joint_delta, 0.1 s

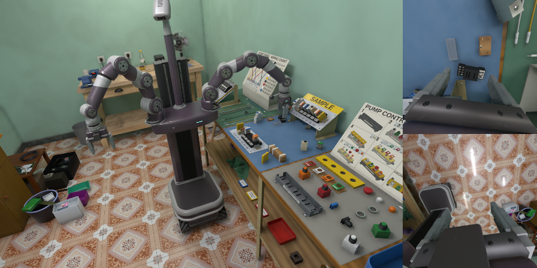R joints 60 9 24 102 0 45 -60, 240 -496 141, 0 0 -100, 0 -100 0, 94. L joints 73 39 18 76 1 48 1, 202 640 56, 1 -1 -100, -96 27 -1, 86. Torso joints 638. Base. Camera 1386 -256 776, -83 22 -51, 31 94 -10

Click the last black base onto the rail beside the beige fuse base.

L502512505496499485497500 B500500500
